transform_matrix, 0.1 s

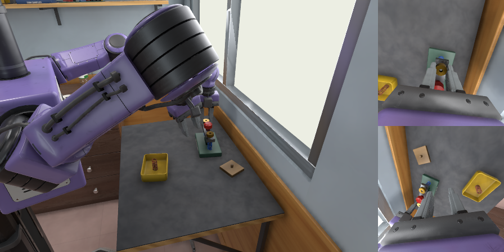R 469 -79 180, 29 12 -95, -95 -7 -30, 38. L 628 64 100, 0 0 -100, 90 -43 0, 26. Base. Camera 143 -639 558, 43 75 -50, 86 -50 -2
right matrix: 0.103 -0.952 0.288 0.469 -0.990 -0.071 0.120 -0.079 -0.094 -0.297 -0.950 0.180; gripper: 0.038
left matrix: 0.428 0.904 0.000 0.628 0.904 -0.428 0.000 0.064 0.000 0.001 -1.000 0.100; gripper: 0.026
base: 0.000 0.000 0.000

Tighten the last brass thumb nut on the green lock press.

right matrix: 0.103 -0.952 0.287 0.469 -0.990 -0.071 0.120 -0.078 -0.094 -0.297 -0.950 0.180
left matrix: 0.770 0.639 0.000 0.628 0.639 -0.770 0.000 0.064 0.000 0.000 -1.000 0.099; gripper: 0.015
